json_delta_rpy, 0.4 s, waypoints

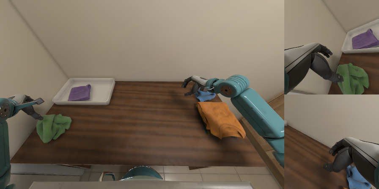R 537 -254 952, 16 34 -93, 99 0 17, 41, tips 15 19 124, 21 75 125, 4 75 125. L 381 484 981, 14 15 -98, -67 -71 -20, 83, tips 15 2 124, 21 -96 125, 4 -96 125. Base. Head 0 49. Camera 149 0 1353, 66 0 -75, 0 -100 0

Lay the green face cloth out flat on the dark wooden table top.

{"right": {"position": {"x": 0.3, "y": -0.1, "z": -0.1}, "thumb": {"thumb_x": 0.1, "thumb_y": -0.2, "thumb_z": 0.0}, "index": {"index_x": 0.0, "index_y": 0.1, "index_z": 0.0}, "middle": {"middle_x": 0.1, "middle_y": -0.5, "middle_z": -0.1}}, "left": {"position": {"x": -38.5, "y": 8.6, "z": -55.9}, "rotation": {"roll": -0.6, "pitch": 0.5, "yaw": 25.3}, "grip": 0.86, "thumb": {"thumb_x": 0.1, "thumb_y": -0.8, "thumb_z": 0.0}, "index": {"index_x": -0.1, "index_y": -0.3, "index_z": -0.1}, "middle": {"middle_x": 0.1, "middle_y": -0.2, "middle_z": 0.0}}, "head": {"pan": 0.1, "tilt": 0.0}}
